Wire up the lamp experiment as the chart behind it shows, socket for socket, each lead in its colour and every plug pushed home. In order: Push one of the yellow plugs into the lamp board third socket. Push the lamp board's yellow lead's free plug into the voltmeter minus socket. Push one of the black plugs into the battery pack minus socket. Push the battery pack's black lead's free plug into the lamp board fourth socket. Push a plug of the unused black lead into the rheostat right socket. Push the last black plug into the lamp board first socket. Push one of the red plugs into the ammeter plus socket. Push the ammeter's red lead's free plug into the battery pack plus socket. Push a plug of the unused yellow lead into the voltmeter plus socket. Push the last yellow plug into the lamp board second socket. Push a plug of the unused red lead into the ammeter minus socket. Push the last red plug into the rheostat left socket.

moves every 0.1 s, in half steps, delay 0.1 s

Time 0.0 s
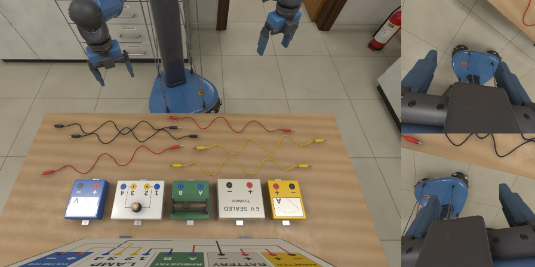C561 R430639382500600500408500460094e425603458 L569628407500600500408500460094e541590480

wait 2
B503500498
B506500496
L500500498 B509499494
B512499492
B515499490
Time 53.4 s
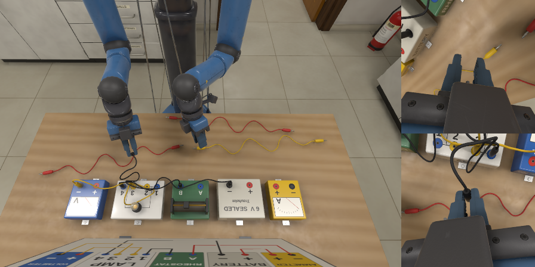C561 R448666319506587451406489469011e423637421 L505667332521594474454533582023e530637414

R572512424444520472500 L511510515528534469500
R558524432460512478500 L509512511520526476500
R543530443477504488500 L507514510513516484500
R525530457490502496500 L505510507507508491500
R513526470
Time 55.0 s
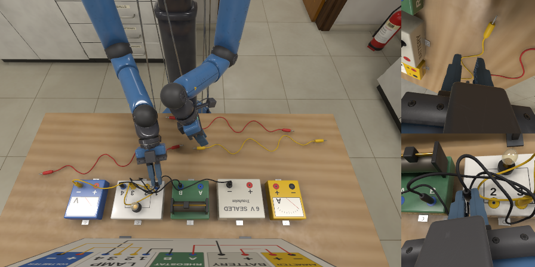C561 R468677298513562422401500483011e426637416 L507670336538591485483523596023e526636410

R529500501499500498500
R530498500
R526498500
R504498500
R480496500
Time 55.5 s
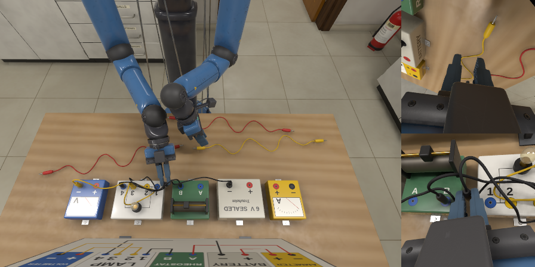C561 R475677298514561422401500483011e427636413 L507670336538591485483523596023e526636410

R468496501
R464494502
R468494501
R476496499
R487498501
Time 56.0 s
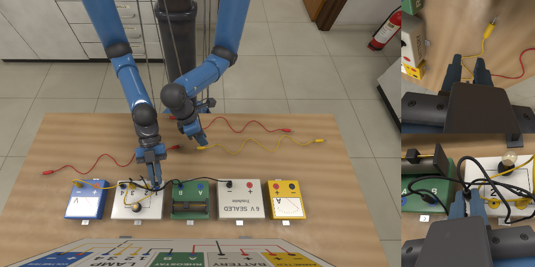C561 R466676298514561422402500483011e425637416 L507670336538591485483523596023e526636410

hold
hold
R500500500
R498504501
R498508501
R498510501
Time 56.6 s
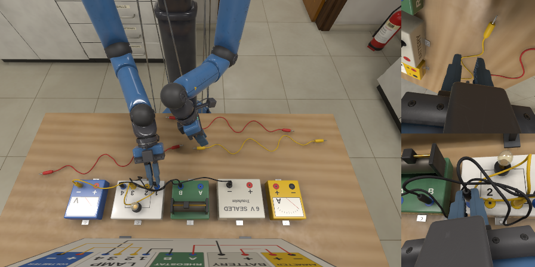C561 R465676298514561422401500483011e425637417 L507670336538591485483523596023e526636410

R500510500
R500510500
R500510500
R499512503
R499512503
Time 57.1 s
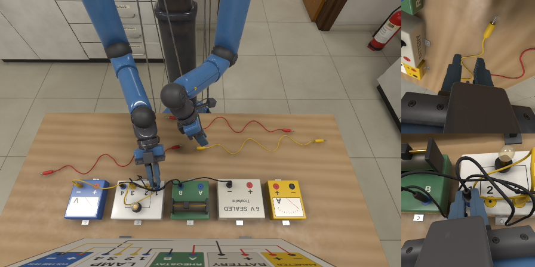C561 R465679298514561422401500483011e425637416 L507670336538591485483523596023e526636410

R499514503
R499514503
R499516503
R499520503
R499522503
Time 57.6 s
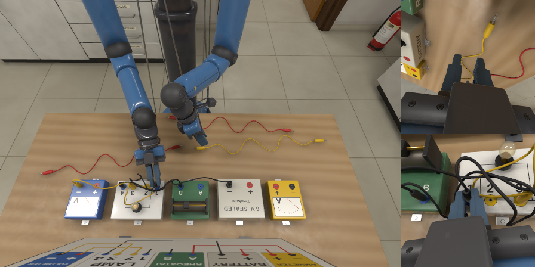C561 R465681298514560421401500483011e425637417 L507670336538591485483523596023e526636410

R499522503
R499524503
R499530503
R499534503
R497538503
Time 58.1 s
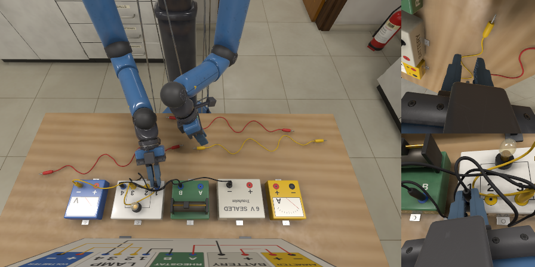C561 R465682298514558420401500483011e425637417 L507670336538591485483523596023e526636410

R500504496502500499500
hold
R502504495503500501500
hold
hold
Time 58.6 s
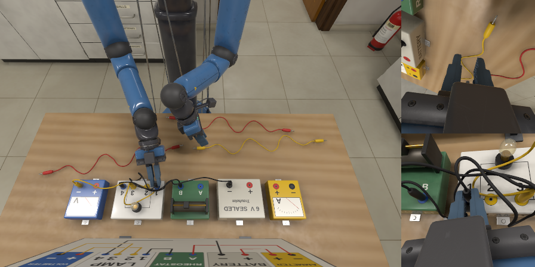C561 R465682298514558420401500483011e425637417 L507670336538591485483523596023e526636410

hold
R500504496500500500512
R501504497
R500504500
R499500507
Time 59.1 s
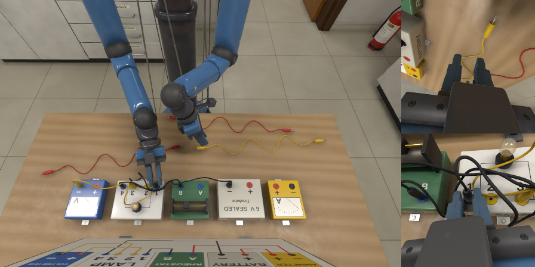C561 R465682298514558420401500483023e425637417 L507670336538591485483523596023e526636410

R494488527
R485476548
R469464565
R453454572 L496498502
R432450566 L475496502496502502500
